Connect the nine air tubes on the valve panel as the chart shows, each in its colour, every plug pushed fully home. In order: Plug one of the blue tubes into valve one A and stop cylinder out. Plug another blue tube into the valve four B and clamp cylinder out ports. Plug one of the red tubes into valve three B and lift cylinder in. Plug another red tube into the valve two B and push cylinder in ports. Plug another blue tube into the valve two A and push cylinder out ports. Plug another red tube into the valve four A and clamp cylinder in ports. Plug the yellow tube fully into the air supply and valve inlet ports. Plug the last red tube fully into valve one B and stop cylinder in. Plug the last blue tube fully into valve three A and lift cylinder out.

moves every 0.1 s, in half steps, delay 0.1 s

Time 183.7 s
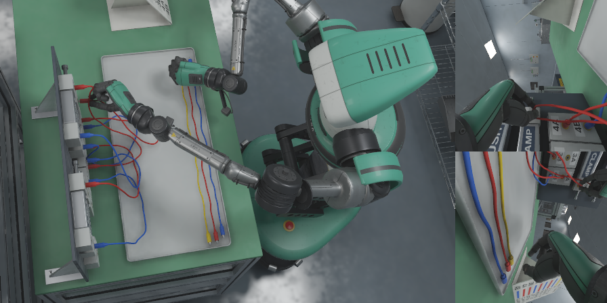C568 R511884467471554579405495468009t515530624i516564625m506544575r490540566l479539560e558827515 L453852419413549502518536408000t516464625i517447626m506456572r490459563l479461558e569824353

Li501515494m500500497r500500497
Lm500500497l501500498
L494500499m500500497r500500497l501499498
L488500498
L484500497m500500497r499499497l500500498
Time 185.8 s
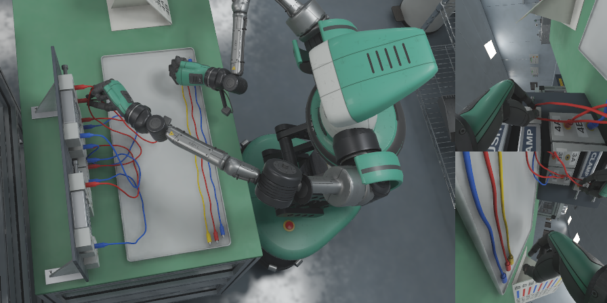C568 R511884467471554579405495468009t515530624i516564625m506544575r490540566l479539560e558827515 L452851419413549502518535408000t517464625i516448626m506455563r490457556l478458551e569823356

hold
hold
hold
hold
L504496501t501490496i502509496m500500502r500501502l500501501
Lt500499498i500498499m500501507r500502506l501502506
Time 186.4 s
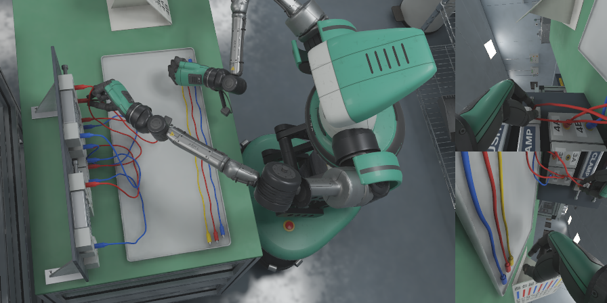C568 R511884467471554579405495468009t515530624i516564625m506544575r490540566l479539560e558827515 L452852419413549502518535408000t515464625i516448626m506455563r490457556l478458551e569823354

Lt500505500i499490500m500501507l501502505
Lt500506500i498490500l501501507
Lt500506500i499491500m500500502r500500502
Lt500503500i499496500m500500502r500500502l500500502
Li500499500m500500502r500500502l500500501
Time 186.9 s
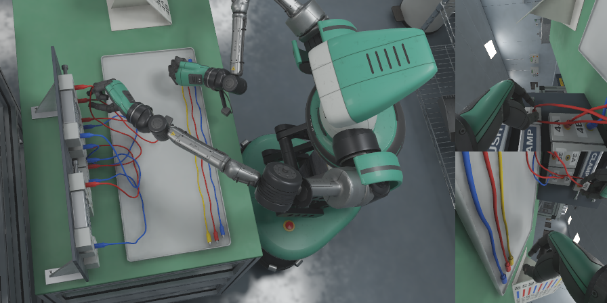C568 R511884467471554579405495468009t515530624i516564625m506544575r490540566l479539560e558827515 L452851419413549502518536408007t515469624i515438625m506456571r490459562l479461558e569823354

Lm500500502r500500502l500500501
Lm500500502r500500502
L504498501m500500502r500500502l500500501
L523490498500498500500
L545482497498494500500
L571476493498488498500
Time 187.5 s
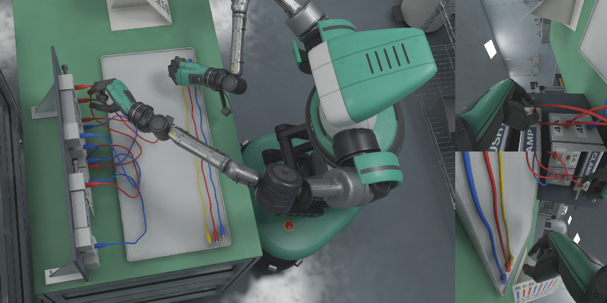C568 R511884467471554579405495468009t515530624i516564625m506544575r490540566l479539560e558827515 L454851419413549501519536408009t515470624i515436625m506456574r490460566l479461560e570823352

L589476491497480495500
L602480487495472495500l500500499
L605486484495468493500
L601496475495464493500
L593504461494462491500e534462480
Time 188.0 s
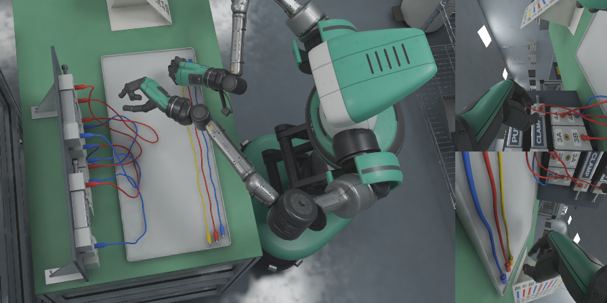C568 R511884467471554579405495468009t515530624i516564625m506544575r490540566l479539560e558827515 L477846415416552483537532413009t515470624i515437625m506456574r490460566l478461560e577820335

L584514447494462491500e534462484
L576520435494462491500e532470482
L569524426494462491500e529482477
L564530421494462491500e527488477
L559534418494464491500e527490479
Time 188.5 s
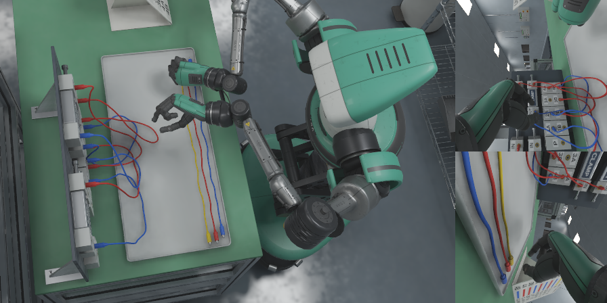C568 R511884467471554579405495468009t515530624i516564625m506544575r490540566l479539560e558827515 L500849400430555455565526429009t515470624i515437625m506456574r490460566l478461559e586813329

L555534415494464491500e525494478
L552534410494464491500e523500476
L548538410494464491500e523502474
L546540409494466491500e521506476
L544542409493466493500e519510475
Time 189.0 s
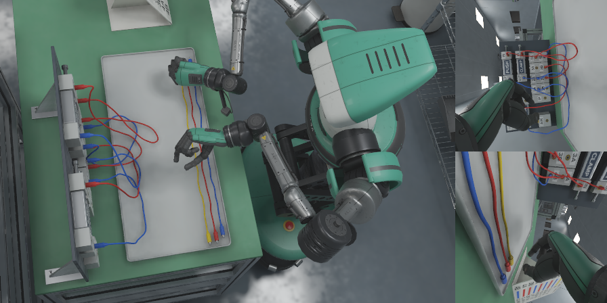C568 R511884467471554579405495468009t515530624i516564625m506544575r490540566l479539560e558827515 L515858377451557434586518451009t515470624i515437625m506456574r490460566l478461559e593813321

L544542409493464493500e517512477
L544548411494462491500e512514480
L541552414494462491500e507516483
L536554419496462491500e503518486
L531558433495464493500
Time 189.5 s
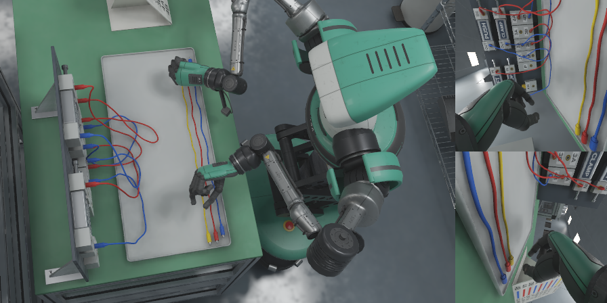C568 R511884467471554579405495468009t515530624i516564625m506544575r490540566l479539560e558827515 L528870353477556420597510479009t515470624i515437625m506456574r490460566l478461559e598816315

L523558447495468493500
L514550468495474493500
L507538485497482495500
L501520494498490498500
L500508498
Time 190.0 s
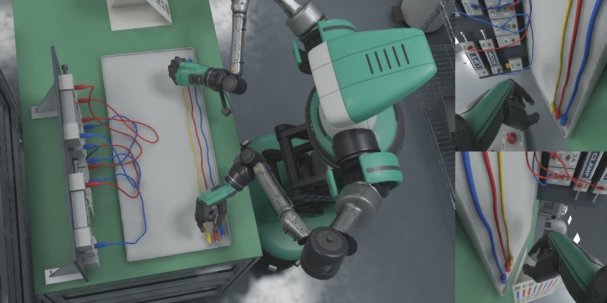C568 R511884466471554579405495468009t515530624i516564625m506544575r490540566l479539560e558827515 L534883341501553415600504504009t515470624i515437625m506456574r490460566l478461559e594822315

hold
hold
hold
R502516500500498500500 L500518500
R504532501500496500500 L502534500498502500500
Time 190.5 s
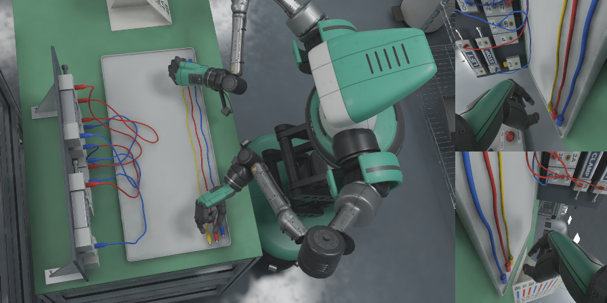C568 R511884466471554579405495468009t515530624i516564625m506544575r490540566l479539560e558827515 L534884341503553415600504506009t515470624i515437625m506456574r490460566l478461559e593822315

R504538501502494500500 L502540500e484510507
R502532500 L500534500
R502524500500498500500 L500524500
R500518498 L500518500
R498512498 L498512500t501500500
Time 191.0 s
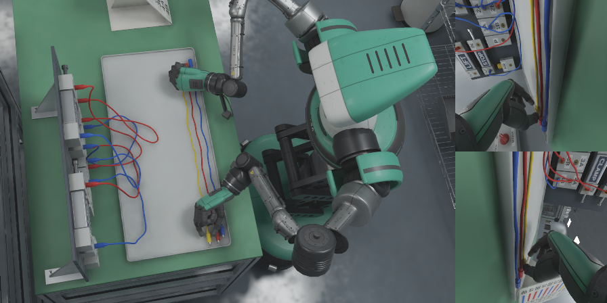C568 R512892467468553578406496465008t514531624i516564625m506544575r490540566l479539560e556830514 L534892341502552415600504505008t513469624i515437625m506456574r490460566l478461559e589825317

R496512499 L496512499
R498510500t505499501 L496510499t505502501
R498508502 L498506500t502501501
Rt502501500 L500504500
Rt502506499i500496499m500500498r500500499l500500499 Lt503500500
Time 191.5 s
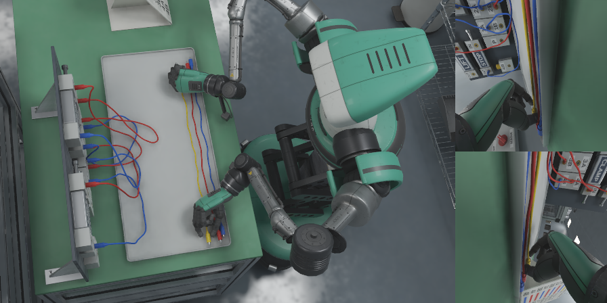C568 R511894466468553578406495465008t513530624i516564625m506544575r490540566l479539560e556832513 L534894341502552415600504505008t513470624i515437625m506456574r490460566l478461559e588826317

Rt503510497i501491497m500500497r500500497l500500497
Rt503512497i502489497m500500497
R500502500t502507498i501492498m500500497r500500497l501500497 Lt504499500
Rt502506498i501492498m500500497r500500497l501501497 Lt503495500i501505500
Rt502506498m500500497 Lt502495500
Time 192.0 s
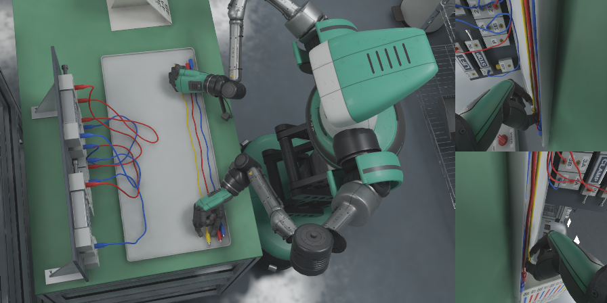C568 R511894466468553578406495465000t514537623i516560624m506544571r490540563l479539556e556832514 L533894341502552415600504505008t513470624i515437625m506456574r490460566l478461559e588826317

Rt502507498i502491497m500500497r500500497l500500498 Lt502494500i501506500
Rm500500497l500500498 L500502498t502494500i501507500
Rm500500497r499500497l500500498 Lt502495500i501508499
Rm500500497l500501498 Lt501495500i501509499
Rm500500497r500501498 Lt501495498i501508497
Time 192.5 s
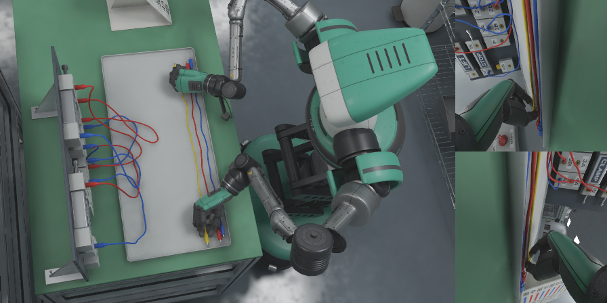C568 R511894466468553578406495465000t514537623i516560624m506544566r490540558l479540553e556832514 L533894341502552415600504505001t514464625i515440627m506456574r490460566l478461559e588826317

Lt502491496i502513495m500500497r500500498l501500498
Lt503486495i503517494r500500497
Rm500501499r499501499l500501499 Li503516494m500500497l501500497
R500502500 Lt502487496m500500497r500500497
L502502498m500500497r500500497l501500498
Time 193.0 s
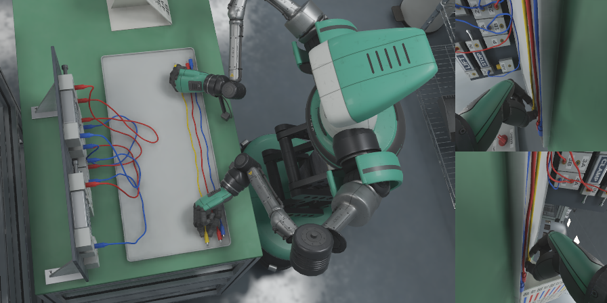C568 R511894466468553578406495465000t514537623i516560624m506545563r490541557l478541551e556832514 L533894341502552415600504505000t514463624i516442626m506456571r490460563l479461557e588826317

Rr500502499l500501500 Lm500500497l500500498
Lm500500497r500500497l500500498
hold
Lm500500497r500499497l500499498
R500496500 L500496500
R500486500 L500488500m500500497r499499498l500499498
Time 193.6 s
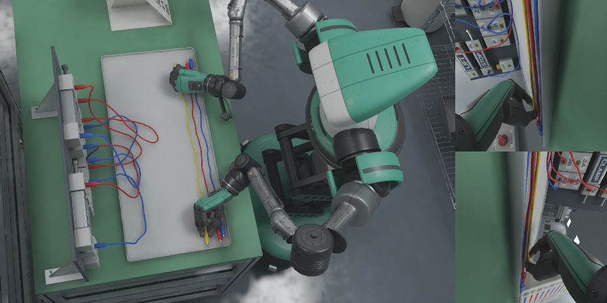C568 R511894466468553578406495465000t514537623i516559624m506545563r490543556l478542551e556832514 L533894341502552415600504505000t514463624i516442626m506456566r491459558l479460553e588826317

R500470500 L500472500t502489497i502513496r499499498
R502456500t500504499i500495499 L502456500t502493498i501508498m500499498l500499499
R502460500t500501500i499499500r500500501 L502460500t501494498i500507498m500499500r500499500l500499500e517478495
Rm500499502r500499502l501499501 Lt501493498m500500501r500499501l500500501
R500496500i500497500l501499502 L500496500m500501502r500500502
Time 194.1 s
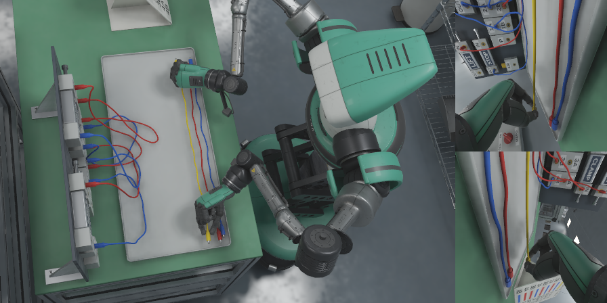C568 R511886466468554578406495465002t514536623i516559624m506545563r490543556l478542551e558829516 L534886341502553415600504505001t514465625i516442626m506455563r490458557l478459552e591823316

Li501507498
Rt500503499m500500501r500500501
Rt501504499i501496499m500500501
R500502500
R500514500m500500501e496498491
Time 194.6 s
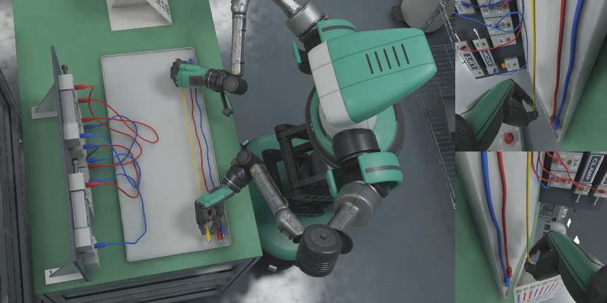C568 R511886466468553578406495465001t514536623i516559625m506544565r490542558l479541553e558829516 L534886341502553415600504505000t514465625i516442626m506456565r490458558l478459553e592822316

R500526500t500504500
R500530500
R502530500t500504499
R500520500t500505499i500495499
R500510500
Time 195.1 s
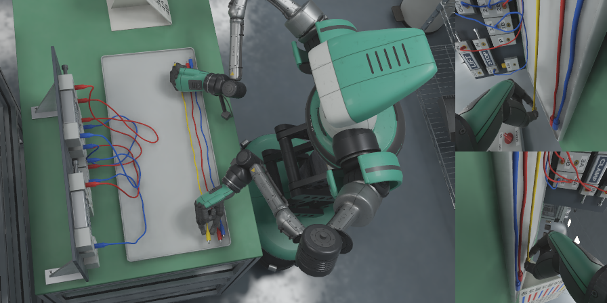C568 R511893466468553578406496465001t514536624i516559625m506544566r490542558l479541553e556831514 L533886341502553415600503505000t514465625i516442626m506456565r490458558l478459553e592822316

hold
hold
hold
R500498502t500502499i500497499
R500496502t500499500i500501500
R500496500
